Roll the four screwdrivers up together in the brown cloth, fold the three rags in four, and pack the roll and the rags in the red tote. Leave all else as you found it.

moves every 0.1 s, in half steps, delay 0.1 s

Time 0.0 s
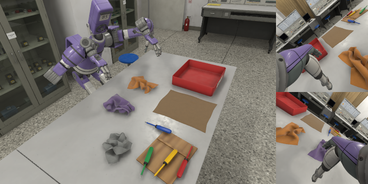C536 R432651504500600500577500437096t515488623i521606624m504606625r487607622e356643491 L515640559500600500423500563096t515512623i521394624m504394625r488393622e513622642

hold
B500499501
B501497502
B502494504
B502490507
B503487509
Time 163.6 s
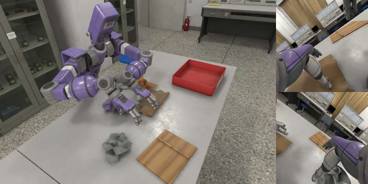C536 R480665415508600495585491448096t515488623i521606624m504606626r488607622e381634431 L503683456526595484419531549096t515512623i521396625m504394626r487393622e504644544

hold
hold
hold
R504502504t500506502i500499501m500499500r500498500 L504492500500500502500t500498501i500502501m500502500r500502500
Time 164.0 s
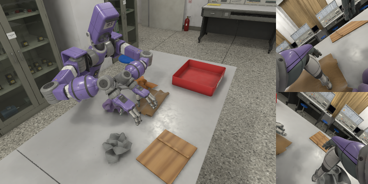C536 R480665415508600495585491448096t515488623i521606624m504606626r488607622e381634431 L502683457526595484419530549096t515512623i521396625m504394626r487393622e504644544

R509504510i500495501m500495499r500495500 L508480502502500504500t500495501i500504501m500505500r500505500
R515506521502500500500i500495501r500495500 L516466507502502508500r500505500e511476513
R521508529504500498500m500496500r500496500 L521460511503502510500i500502500m500504500r500504500
R530510542506500498500t500503501i500497501m500500501 L531468524501500512500t500495501i500502500m501500500r500506500
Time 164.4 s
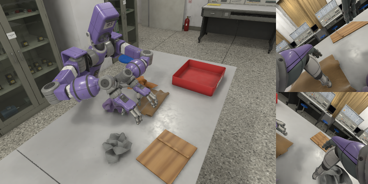C536 R481666417508600496585491448093t515493625i521601625m504602625r488602622e383635431 L503680457523596485418527550093t515507624i521399626m504398626r487398622e505642546

R537512554506500498500t500500499i500499500m500499500 L536482536501500512500t499500500i500500499m500501500r500501500
R543512560506500498500t500501500i500498500m500498500 L538492544501502512500t500501500i500499500
R545512562506498500500t500506501i500496501m500496500 L538496544501502512500i500499500
R545512562506498500500t500512502i500494501m500496500e550502501 L538496544499500512500e525498551
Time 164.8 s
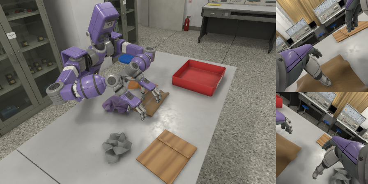C536 R490668428509600501585493448090t515495625i521598626m504600625r488601622e392636431 L510675465513598486416519551092t515506624i521399625m504399626r487400622e512641556

R545512564506500498500t500498500i500502500m500501500e552500503 L540496544499500512500e525496555
R543510562506500498500 L538496546501500512500
R545512564508500500500i500505499 L538496546501500512500
R545512562508500500500 L538496544501502512500
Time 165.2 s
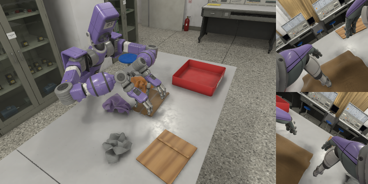C536 R498670440509599504585494448087t515497626i521598626m504599625r488601622e400637431 L517674473506599486415512551092t515507624i521400626m504399626r487400622e515640565

R543512560506500498500 L538498542499502512500
R537514554504500498500 L534500538499500510500
R530516544504498498500 L526506531502500508500
R519522527504498500500e522504507 L515516521502500506500
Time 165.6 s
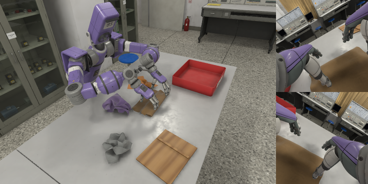C536 R507673454509599509585497448091t515494625i521600626m504600625r488601622e413639434 L525674483497599486415505552092t515507624i521400626m504399626r487400622e518642577

R509530512502500500500 L507526510
R504532502 L502532502
R500534500 L500534500e500510504
R500532500 L500532500
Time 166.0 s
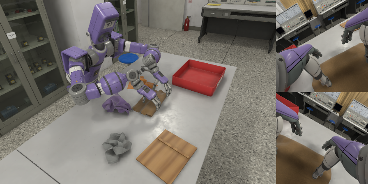C536 R509679456509599510585497448091t515494625i521600626m504600625r488601622e414642435 L526679485495599487415502552092t515507624i521400626m504399626r487400622e518644579

R498532500 L500530500
R498530500 L500530500
R500526500 L500526500
R500514500 L500514500
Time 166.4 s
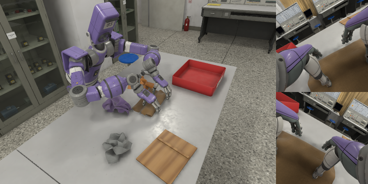C536 R509685457509599510585497448091t515494625i521600626m504600625r488601622e413644435 L526685485495599487415502552092t515507624i521400626m504399626r487400622e518647579

hold
hold
R500502500t500500499
hold
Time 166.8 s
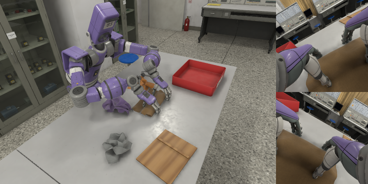C536 R509687457509599510585497448091t515494625i521600626m504600625r488601622e413645435 L526687485495599487415503552092t515507624i521400626m504399626r487400622e518648579

hold
hold
R502502500t499499500 Lt499499500
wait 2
Rt500501501
hold
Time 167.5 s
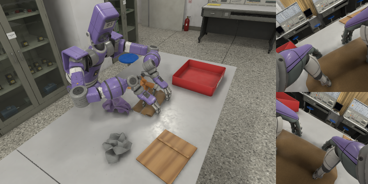C536 R509687457510599510585497448092t515493624i521600626m504600625r488601622e414645435 L526687485495599487415503552091t515506624i521400626m504399626r487400622e518648579

R500502500502500502500t500506500i500495500m500495500r500495500 Lt500495500i500505500m500504500r500505500
Rt500504500 L502502498502500504500
R500504500502500502500i500496500m500495500r500495500 Lt500495500i500504500m500504500r500505500
Rt500503500i500496500m500495500r500495500 Lt500496500i500504500m500505500r500505500
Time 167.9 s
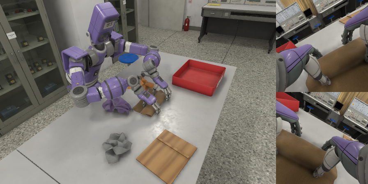C536 R509687457509599511585498448084t515497625i521595626m504597625r488596622e414645435 L526687485494599488415501552083t515502624i521405626m504402625r487404622e518647579

Rt500504500i500496500m500494500r500495500 Lt500495500i500504500m500505500r500505500
Ri500496500r500495500 Li500504500m500505500r500505500
Rt500503500i500496500m500494501r500495500 Lt500495500i500504500m500505500r500505500
Rt500503500i500496500m500494501r500495500 Lt500495500i500504500m500505500r500505500
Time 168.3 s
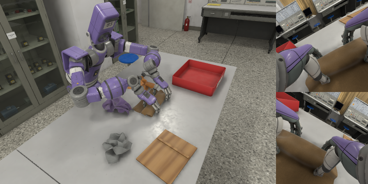C536 R509687457508599511585499448077t515501625i521591626m504594625r488591622e414645435 L526687485494599488415501552075t515498624i521409626m504405625r488409622e518647579

Rt500504500i500496500r500495500 Li500504500m500505500r500505500
Ri500496500m500495500r500495500 Lt500495500i500504500m500505501r500505500
Rt500504500i500496500m500495500r500495500 Li500504500m500505501r500505500
Ri500496500m500495500r500495500 Lt500495500i500504500m500505500r500505500
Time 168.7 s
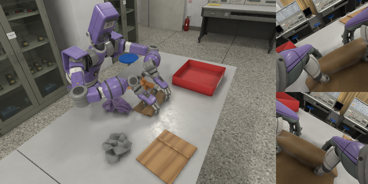C536 R509687457509599511585498448069t515504625i521586626m504590625r488584622e414645435 L526687485494599488415501552066t515493624i521414626m504409625r488416622e518647579

Rt500504500i500496500m500495500r500495500 Lt500496500i500504500m500505500r500505500
Rt500504500i500496500m500495500r500495500 Lt500495500i500504500m500505500r500505500
Ri500495500m500495500r500495500 Li500504500m500505500r500505500
Rt500504500m500495501r500495500 Li500504500m500505500r500505500
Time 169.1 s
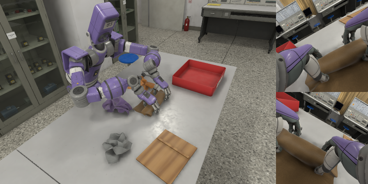C536 R509687457509599511585499448064t515506625i521583626m504587625r488579622e414645435 L526687485494599488415501552062t515491624i521416626m504413625r488422622e518647579

Ri500495500m500495501r500495500 Lt500499500m500505500r500505500
Rr500495500 Li500504500m500505500r500505500
Rt500501500i500495500m499495500r500495500 Lt500499500i500499500m500505500r500506500
Rt500501500m499495500r500494500 Lt500499500m500505500r500506500
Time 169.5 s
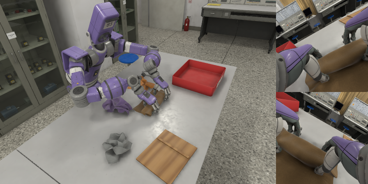C536 R509687456509599511585498448062t515505624i521580626m505584626r488575622e414645435 L526687485494599488415501552061t515493624i521417626m504417625r487426622e518647579

Rt500501500i500495500m500495500r500494500 Lr500506500
Rt500501500i500494500m500495500r500494499 Lm500505500r500506499
Ri500494500m500495500r500493499 Lr500507499
Ri500493499m500495500r500493499 Lm500505500r501506499
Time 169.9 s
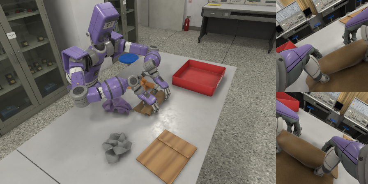C536 R509687456509599511585498448061t515502624i521577626m504580625r488571622e414645435 L526687485494599488415501552061t515494624i521416626m504419625r487431622e518647579

Rt500503500i500493499m500495500 Lr501505500
Ri500493499m500495500r500494500 Lt500498500m500505500r500505500
Rt500503500m500495500r500494500 Lr500505500
Ri500495500m500495500r500494500 Lm500505500r500506500
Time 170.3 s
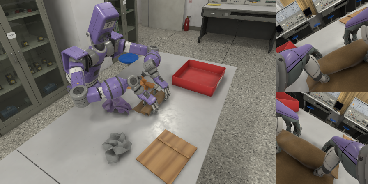C536 R509687457509599511585499448058t515501624i521572625m504576625r487566622e414645435 L526687485494599488415501552061t515494624i521416626m504421625r488437622e518647579

Ri500495500m500496500r500493499 Lm500505500r500505500
Ri500496500m500496500r500494499 Lm500505500r500506500
Ri500495500m500496500r500494500 Lm500505500r500506500
Ri500495500m500496500r500495500 Lm500505500r500506500
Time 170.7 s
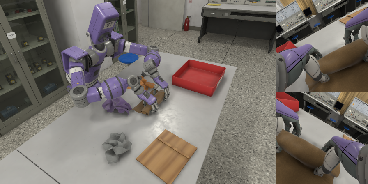C536 R509687457508599511585499448051t515503624i521566625m504571625r487557621e414645435 L526687485494599488415501552058t515494624i521416626m504425625r487445622e518647579

Ri500494500m500496501r500495500 Lm500505500r500507499
Ri500493500m500496501r500494500 Lm500505500r500506499
Ri500493499r500495500 Lm500505500
Ri500492499m500495500r500495500 Lm500506500
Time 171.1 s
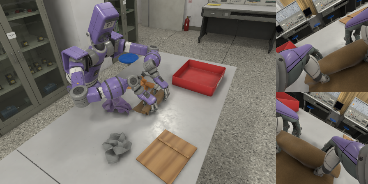C536 R509687456508599511585499448048t515502624i521563626m504567625r487552622e414645435 L526687485494599488415501552058t515495624i521416626m504427626r487451622e518647579

Ri500492499m500495500
Lm500506499
Ri500493499m500496500 Lm500507499
Ri500494499m500496500
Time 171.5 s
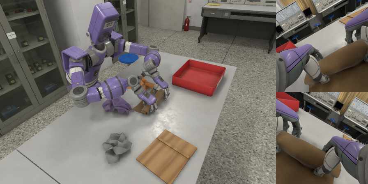C536 R509687457508599511585499448042t515502624i521555626m504562625r487548622e414645435 L527686485494599488415501552059t515496624i521416626m504428626r487452622e518647579

R500502500i500494499 L498502500m500504499
R500498500i500495499m500496501 L498498502t500486500i500505500r501476500
R500494500i500495499 L500494500t501476499i500510499m500507498
R500490500i500499499m500496500 L502490500t502468496i500514498m500510497
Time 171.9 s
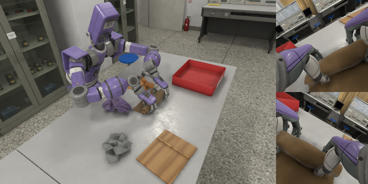C536 R509687457508599512585499448038t515501624i521551626m504557625r487548622e414645435 L526686485493599488415501552056t515494624i521418626m504428626r487441622e518647579

R502486498500500500500m500495500 L502486498t502471495i500514498m500513497r500497500
R502484498i500501500m500495500 L502486498i500511498m500512498r500507500
R504484498m500495500 L504484498t501489498r500509500
R504484498m500495500 L506484498t501486496i500506499m501514496r500507500
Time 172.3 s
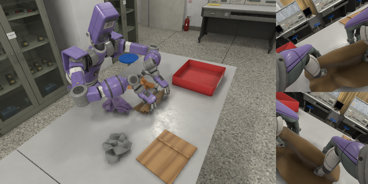C536 R509684456508599512585500448032t516503624i521548625m504551626r487547622e415643435 L527684485493599488415501552022t516472623i521434623m504435626r488434622e518646578

R506482496t500510501i500496499m500499499 L506482496t501482495i500507499m501515496r500505500
R506480496t500521499i499491496m500497497 L506482496t501486496r500504500
R506480496t501530497i498487494m500495496e504484500 L506482496t501488497m500511497r500504500
R504484496t502531494i498485493m500491497 L504482496m500511496r500504500
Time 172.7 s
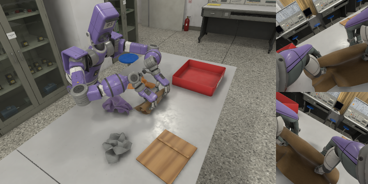C536 R510681456508599512585500448023t515509625i521547624m504548624r487547622e415642435 L528681484493599488415500552012t516467622i521439623m504441626r488440622e518644578

R504488498t502529495 L504486496t500493498i500501500m500510497r500504500
R502494500t502530494 L502494498t500494499i500501501m501510497
Rt502531493 Lt500492498i500503500m501509497r500503500
Lt501489497i499505499m501509497
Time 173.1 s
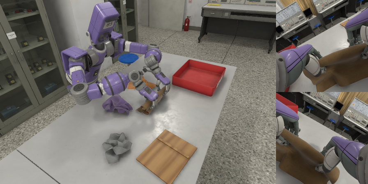C536 R511678455508599512585500448020t515513624i521549625m502546625r487547622e416640435 L529678483493599488415501552008t516466622i521440623m504446626r488445622e518643577

Lt501485495i499506498m500510496r500502500
Lt501483494i499507498m500511496r500502500
Rt502531494 Lt501480493i500509498m501512495
R498498500 Li500509497r500502499
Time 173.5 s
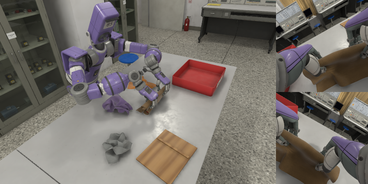C536 R511678455508599512585500448019t516514624i521549625m502547625r487547622e416640435 L528678483493599488415501552005t516465623i520442623m503447627r488448622e518643577

Lt502479492i500510497m502513494r500503499
Li500511496
Rt501531493 Lm501513494r500502500
Rt501532493 Lt502479492
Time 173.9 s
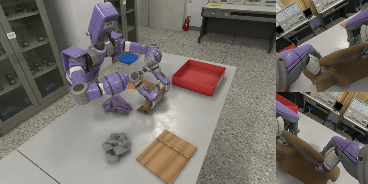C536 R511678455508599512585499448019t516514624i521549625m502547625r487547622e416640435 L528678483493599488415501552004t516465623i521442624m504448627r488451621e518643577

Lt502478492
Lr500501500
hold
Lm501513493
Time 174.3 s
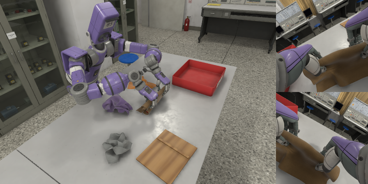C536 R511678455508599512585500448019t516514624i521550625m502547625r487547622e416640435 L528678484493599488415501552004t516465623i521442624m504448627r488451622e518643577

hold
R502496498 L502496498
R508490496 L508488494
R514482493 L514482491
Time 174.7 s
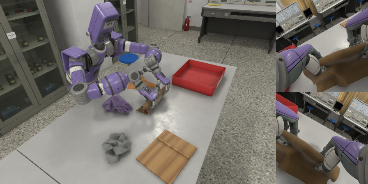C536 R511678455508599512585500448019t516514624i521549625m502547625r487547622e417640435 L529678483493599488415501552005t517465623i522442624m508448627r487452622e518643577

R516478491 L516480491
R519476489 L519478489
R521478487 L521476487
R521480487 L521478487
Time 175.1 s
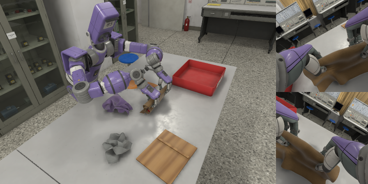C536 R515673453508599512585500448019t516514624i521549625m502547625r487547622e420638436 L532673481493599488415500552005t517465623i522442624m508448627r487452622e518640574

R525480485 L525480485e499482486
R529484483 L529484483e497484480
R535486480 L537486480e495486478
R539488478 L541490476e493488474
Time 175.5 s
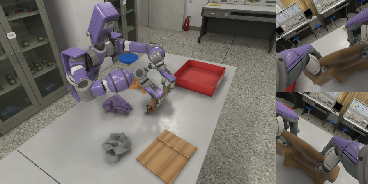C536 R521670450507599512585500448019t516514624i521549625m502547625r487547622e425636438 L538670478493599488415500552005t517465623i522442624m508448627r487452622e517637570

R543490476 L543490476
R543492474 L543490474
R543492476 L541492474
R539492478 L539494478
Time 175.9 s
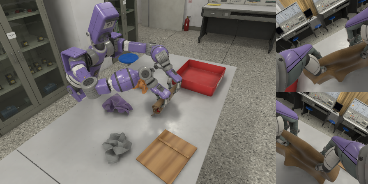C536 R528668445507599512585500448019t516514624i521549625m502546625r487547622e430635441 L546668473493599488415500552005t517465623i522442624m508448627r487452622e516636566

R531494482 L531494484
R521496487 L521494487
L510496495
hold
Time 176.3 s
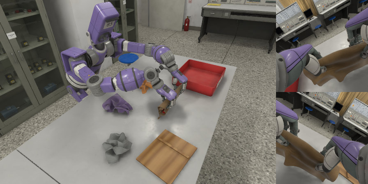C536 R535667441507599512585500448019t516514624i521549625m502546625r487547622e436634445 L552667470493599488415500552005t517465623i522442624m508448627r487452622e514634560

L500500500
hold
R500500500
hold
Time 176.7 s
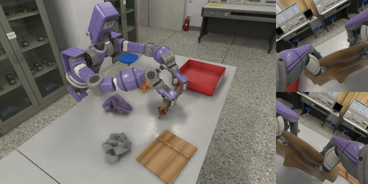C536 R535667441508599512585500448019t516514624i521549625m502546625r487547622e436634445 L553667469493599488415501552005t517465623i522442624m508448627r487452622e513634559

hold
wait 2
R508498496498498498500 L508498496498500498500
R519498489496498494500 L519498489496500494500
R531498482495500490500 L531498482495500490500
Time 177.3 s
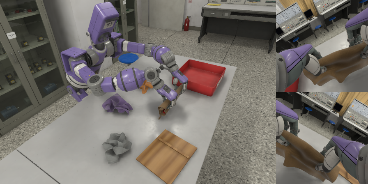C536 R536667441508599511585499448019t516514624i521549625m502546625r487547622e437634446 L553667469494599487415501552005t517465623i522442624m508448627r487452622e513634559

R539498478493500488500e521498515 L539498476493500488500
R545496474491500486500e525498519 L545498474491500486500
R545496474491500486500e525498521 L547498474491500486500
R541500476491500486500 L541498476491500486500
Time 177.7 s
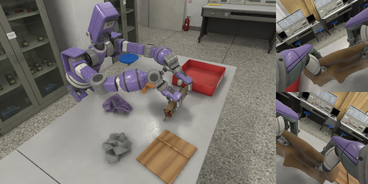C536 R544667436516598506585490448019t516514624i521549625m502546625r487547622e441634449 L561667464502598483415511552005t517465623i522443624m508448627r487452622e511634555

R535502480493500488500 L535500480493500486500
R514506493494500492500 L514506493
R492512506 L492514506498500496500
R475514513 L477514515
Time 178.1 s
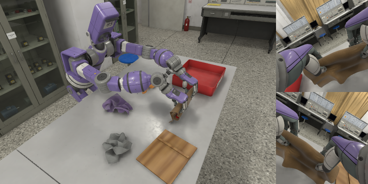C536 R550668432524597501583480449019t516514624i521549625m502546625r487547622e443636451 L568667461510597478417520551005t517465623i522443624m508448627r487452622e510636552

R471514517 L471514517
R471512519 L471512517500500502500
R471512519502498502500 L471512517e514506533
R471512519 L471512519
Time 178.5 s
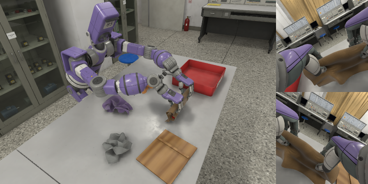C536 R545670436525597501583479449019t516514624i521549625m502546625r487547622e437639446 L562670464510597478417521551005t517465623i522443624m508448627r487452622e513639560

R471512519 L471512519502500502500
R473512517502500502500e477502485 L473512517
R475512515e481500487 L475512515502500504500
R477512513504500504500 L479512513
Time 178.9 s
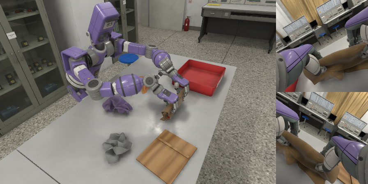C536 R540673439524597502584481449019t516514624i521549625m502546625r487547622e433640443 L557673467510597478416520551005t517465623i522443624m508448627r487452622e515640564

R479514513 L481514511502500504500
R481514511504498504500 L481514511502500504500
R481514511502498506500 L481514511502500504500
R483512511 L483512511502500504500
